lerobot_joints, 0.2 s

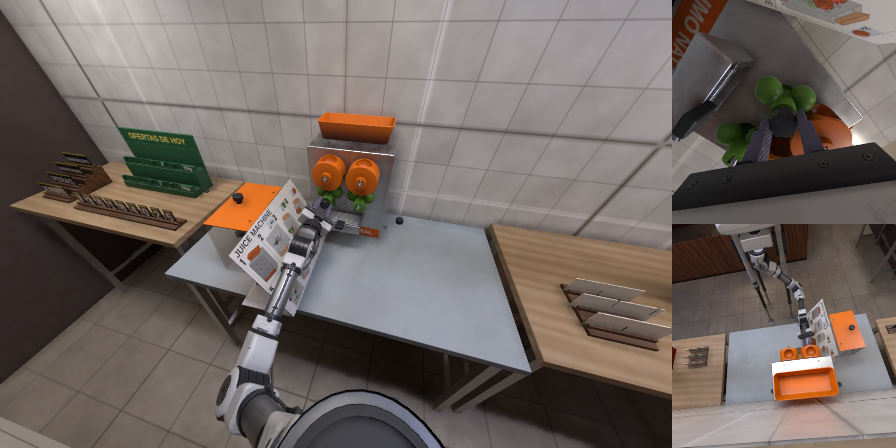R joints -78 42 72 98 -34 -17 24, 898 228 228, 100 -3 2, 2 85 53, 35. Torso joints 676. Base. Camera 252 21 716, 74 19 -65, 24 -97 0
{"j1.pos": -78.1, "j2.pos": 42.3, "j3.pos": 72.2, "j4.pos": 98.3, "j5.pos": -34.4, "j6.pos": -17.2, "j7.pos": 24.4, "grip.pos": 31, "t1.pos": 675.5, "forward.pos": 0.0, "left.pos": 0.0, "turn_left.pos": 0.0}

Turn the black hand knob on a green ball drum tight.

{"j1.pos": -79.9, "j2.pos": 46.7, "j3.pos": 77.8, "j4.pos": 98.2, "j5.pos": -22.1, "j6.pos": -14.7, "j7.pos": 36.8, "grip.pos": 23, "t1.pos": 675.3, "forward.pos": 0.0, "left.pos": 0.2, "turn_left.pos": 0.0}
